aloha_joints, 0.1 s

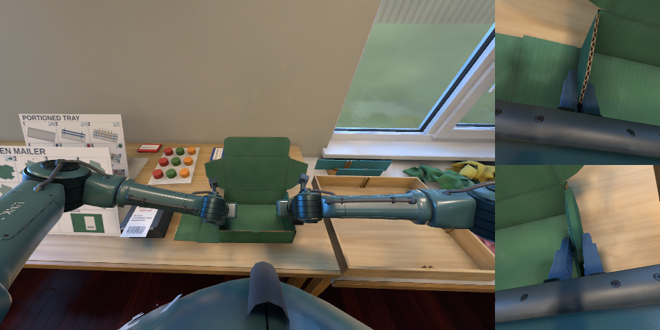R joints 74 35 -106 112 33 -68 90, 472 -107 61, 54 4 -84, 7 -100 0, 15. L joints 73 33 -111 106 31 -67 99, 475 122 20, 53 3 -85, 6 -100 0, 3. Torso joints 439. Base. Camera 112 6 575, 75 6 -66, 8 -100 0
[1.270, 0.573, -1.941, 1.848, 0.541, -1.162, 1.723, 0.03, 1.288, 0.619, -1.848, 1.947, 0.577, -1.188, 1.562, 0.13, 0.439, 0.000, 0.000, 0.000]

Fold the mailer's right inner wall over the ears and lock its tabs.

[1.249, 0.573, -1.950, 1.843, 0.497, -1.143, 1.745, 0.04, 1.292, 0.612, -1.849, 1.931, 0.603, -1.187, 1.545, 0.06, 0.438, 0.000, 0.000, 0.000]
